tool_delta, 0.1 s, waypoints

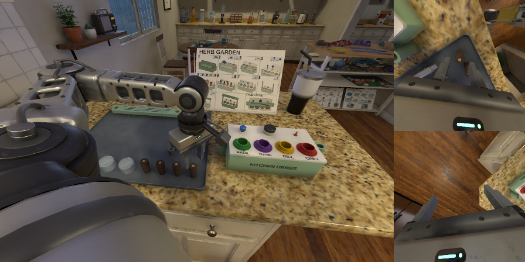R 466 98 -79, 0 100 0, -69 0 72, 110. L -11 354 291, 0 100 0, -78 0 -62, 43. Base. Head 46 40. Camera 438, 0 64 77, 100 0 0

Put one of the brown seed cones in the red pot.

R500500500 L500500521500500501500 B500500500 E499499
